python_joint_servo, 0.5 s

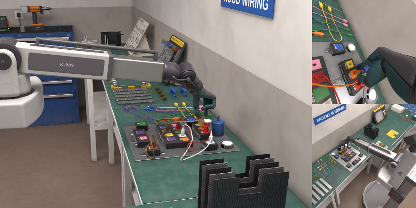R joints -5 81 173 20 -48 -42, 785 121 99, 6 -7 -100, 81 59 1, 12, tips 15 26 122, 15 69 123, 6 37 87, -8 31 79, -18 32 70. Torso joints 698. Base. Camera 357 -1375 678, 14 93 -33, 99 -15 0
arm.servo_j([-0.085, 1.418, 0.173, 0.356, -0.838, -0.738])
arm.gripper.move(0.012)
arm.move_thumb(0.015, 0.026, 0.122)
arm.move_index(0.015, 0.069, 0.123)
arm.move_middle(0.006, 0.037, 0.087)
arm.move_ring(-0.008, 0.031, 0.079)
arm.move_little(-0.018, 0.032, 0.070)
torso.move(0.698)
base.move(0.000, 0.000, 0.000)

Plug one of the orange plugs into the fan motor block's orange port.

arm.servo_j([-0.082, 1.441, 0.154, 0.411, -0.800, -0.586])
arm.move_ring(-0.008, 0.031, 0.078)
arm.move_little(-0.018, 0.033, 0.071)
